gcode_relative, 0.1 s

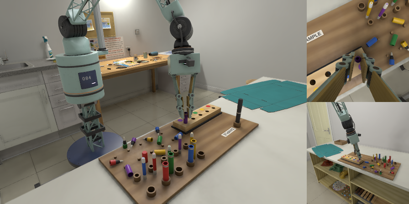R 943 94 91, 21 -15 -96, -59 -81 0, 16. Base. Camera 1399 -447 440, -72 58 -39, 64 76 -5

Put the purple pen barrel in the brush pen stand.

G91 G1 X0.0 Y0.0 Z-0.3 A0.0 B0.0 C0.0 S27.4
